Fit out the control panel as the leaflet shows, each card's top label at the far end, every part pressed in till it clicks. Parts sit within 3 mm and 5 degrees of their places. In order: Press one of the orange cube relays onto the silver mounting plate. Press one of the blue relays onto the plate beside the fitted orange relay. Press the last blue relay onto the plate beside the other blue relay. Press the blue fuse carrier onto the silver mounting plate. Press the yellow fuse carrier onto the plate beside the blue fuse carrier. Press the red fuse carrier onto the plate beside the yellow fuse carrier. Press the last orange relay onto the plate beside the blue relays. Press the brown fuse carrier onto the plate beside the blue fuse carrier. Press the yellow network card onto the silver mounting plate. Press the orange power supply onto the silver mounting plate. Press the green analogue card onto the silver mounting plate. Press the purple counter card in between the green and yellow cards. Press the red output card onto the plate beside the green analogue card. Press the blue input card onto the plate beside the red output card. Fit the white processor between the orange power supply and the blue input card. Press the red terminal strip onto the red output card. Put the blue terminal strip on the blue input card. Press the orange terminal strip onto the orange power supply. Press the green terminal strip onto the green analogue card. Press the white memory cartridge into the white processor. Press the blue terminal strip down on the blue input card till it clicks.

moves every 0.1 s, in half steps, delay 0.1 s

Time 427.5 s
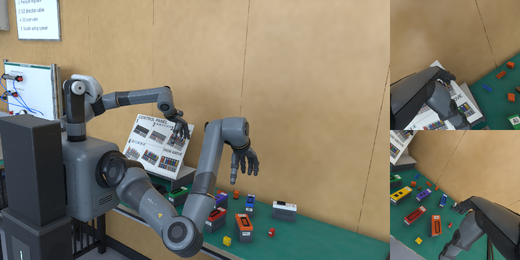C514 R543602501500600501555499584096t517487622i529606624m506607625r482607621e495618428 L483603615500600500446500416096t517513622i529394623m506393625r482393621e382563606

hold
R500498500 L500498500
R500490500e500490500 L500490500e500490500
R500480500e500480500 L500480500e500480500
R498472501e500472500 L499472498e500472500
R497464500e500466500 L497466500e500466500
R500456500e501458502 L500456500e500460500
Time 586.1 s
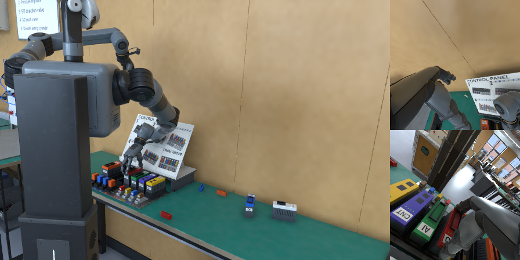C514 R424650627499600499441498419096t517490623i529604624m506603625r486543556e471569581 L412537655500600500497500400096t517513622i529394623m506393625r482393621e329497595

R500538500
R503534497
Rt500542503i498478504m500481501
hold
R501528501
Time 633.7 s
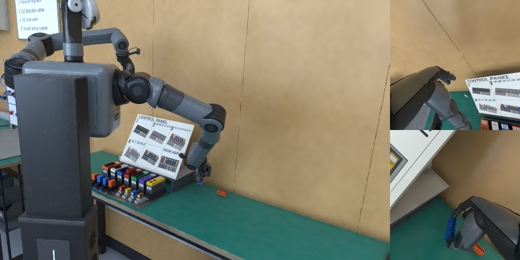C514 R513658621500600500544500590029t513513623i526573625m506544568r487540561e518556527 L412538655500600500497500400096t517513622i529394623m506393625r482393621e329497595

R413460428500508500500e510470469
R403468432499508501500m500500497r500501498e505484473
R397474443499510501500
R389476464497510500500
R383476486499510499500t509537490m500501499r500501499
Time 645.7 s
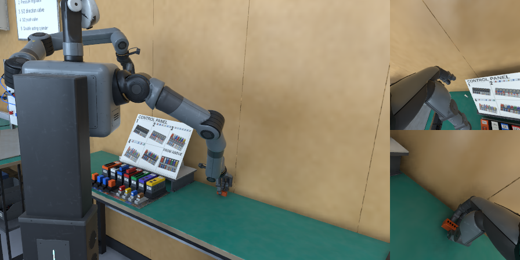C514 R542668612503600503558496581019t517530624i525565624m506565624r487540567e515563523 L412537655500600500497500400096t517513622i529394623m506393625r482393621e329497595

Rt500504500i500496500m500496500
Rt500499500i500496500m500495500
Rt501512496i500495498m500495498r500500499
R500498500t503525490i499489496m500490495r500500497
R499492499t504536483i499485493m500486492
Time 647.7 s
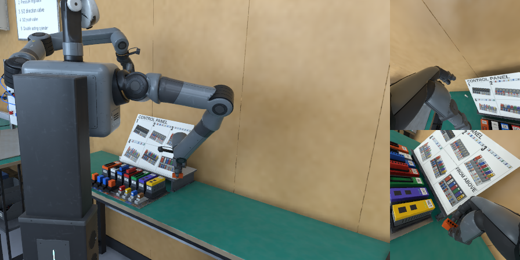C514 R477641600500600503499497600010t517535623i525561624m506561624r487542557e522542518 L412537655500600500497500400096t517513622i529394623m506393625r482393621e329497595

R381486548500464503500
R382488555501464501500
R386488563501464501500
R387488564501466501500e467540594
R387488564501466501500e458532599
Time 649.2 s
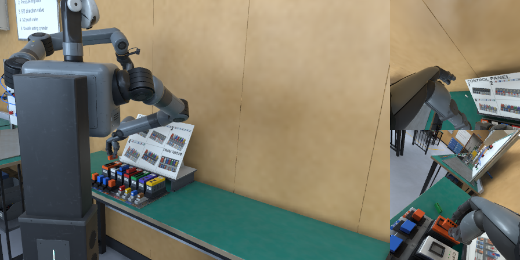C514 R390638646497600502421497561010t517535623i525561624m506560624r486543556e480560581 L411538655500600500497500400096t517513622i529394623m506393625r482393621e329497595

R491520505e481508504
R500512500
hold
hold
hold
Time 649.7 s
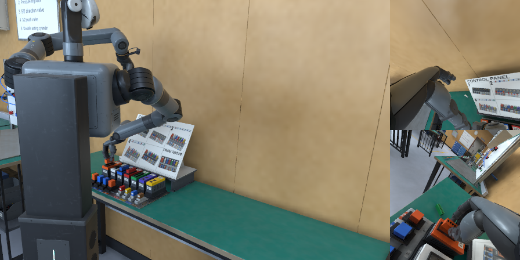C514 R387643648496600502418496558010t517534623i525561624m506560624r486543556e475562584 L412537655500600500497500400096t517513622i529394623m506393625r482393621e329497595

hold
hold
hold
R503504497504496502500
R504510496506492503500
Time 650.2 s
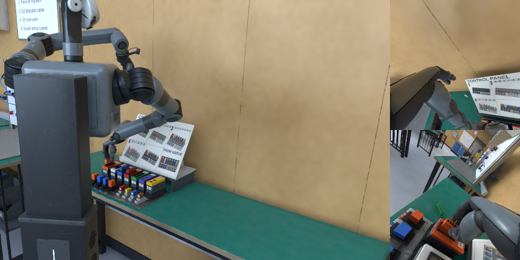C514 R387643648496600503418495558010t517534623i525561625m506560624r486543556e475562583 L412537655500600500497500400096t517513622i529394623m506393625r482393621e329497595

R504516496
R501518499
R499524499
R500526500
R501522499
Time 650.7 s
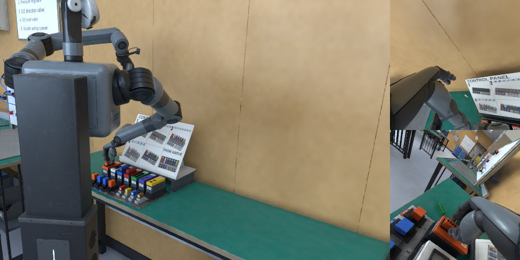C514 R387647648495600505417493555010t518534623i525560624m506560624r486543556e474564583 L412537655500600500497500400096t517513622i529394623m506393625r482393621e329497595

hold
hold
R503506500t504533484
R503496500
R500494500
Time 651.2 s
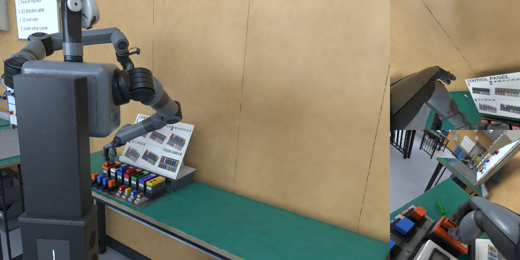C514 R387647647495600505416493555010t517535623i525561624m506560624r486543556e474564582 L412538655500600500497500400096t517513622i529394623m506393625r482393621e329497595

hold
hold
hold
R500500500t503525489i499487495m500488494
R500504500t501509497i500496498m500496498
Rt500499500i500501500m500501500
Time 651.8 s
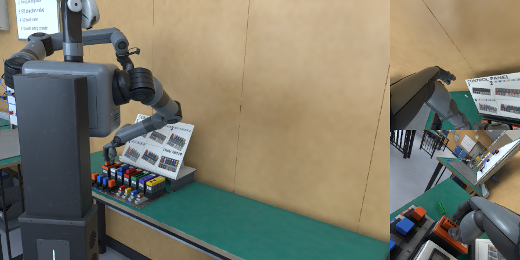C514 R387647648495600504417493555010t517534623i525561624m506560624r486543556e474564582 L412537655500600500497500400096t517513622i529394623m506393625r482393621e329497595

Rt500499500i500501500m500501500
R500496500t500498500i500502500m500502500
R501488499t500498500i500502500m500502500
R507470496500504500500t500494500i501505500m500505500r500499502
R516456488500508500500t500490500i501510500m500510500r500499505
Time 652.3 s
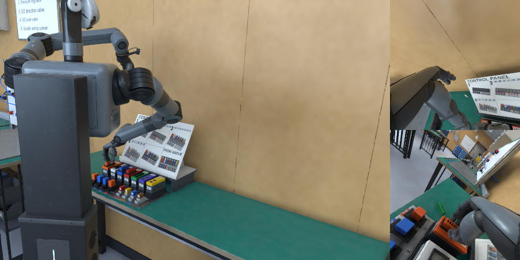C514 R387646648495600504417493555016t517531623i525564624m506563625r486543556e475563582 L412538655500600500497500400096t517513622i529394623m506393625r482393621e329497595

R536456469499520501500i501508500m500508500r500499505
R555460454497532500500i500504500r500499505
R576474440497544500500r500499505
R587486429497550500500r500499504e577528409
R590496427499552499500r500499503
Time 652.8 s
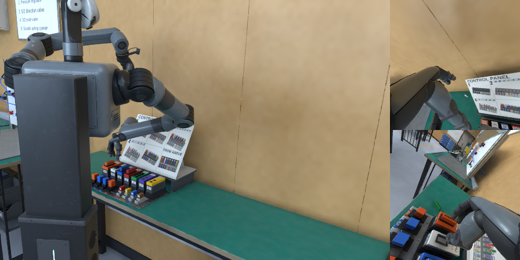C514 R402636636496600504435494576035t517522623i526573624m506573625r487541564e495568565 L412538655500600500497500400096t517513622i529394623m506393625r482393621e329497595

R584496432499550499500
R570498443496542498500
R552498456497532497500
R533500471499520499500
R518502484500512500500
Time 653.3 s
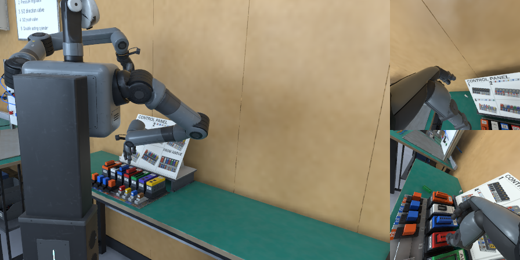C514 R420634622498600505466495594035t517521623i526573624m506573625r487540566e504571549 L412537655500600500497500400096t517513622i529394623m506393625r482393621e329497595

R507502493
hold
hold
hold
B501500503
B504500510
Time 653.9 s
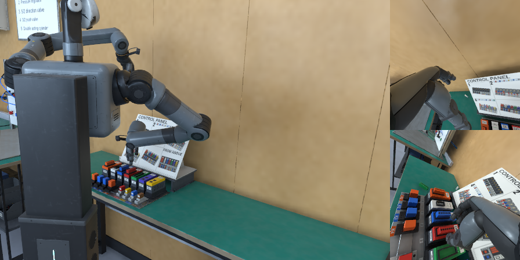C514 R422635620498600505471495596035t517521623i526573624m506573625r487540566e505571546 L412537655500600500497500400096t517513622i529394623m506393625r482393621e329497595

B509500522
B513500535
R496502504 L494502508 B518501547
L492502506 B522501557
L492502503 B525501564
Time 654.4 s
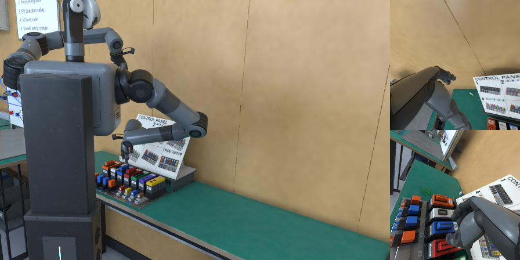C514 R409635629497600505461495592035t517521623i526573624m506573625r487540566e499571568 L395537663500600500508500400096t517513622i529394623m506393625r482393621e318497594

R497500502 B527502571
B529502578
B531503582
R497500499499498498500 L496500500 B532503583
L496500500 B533503584
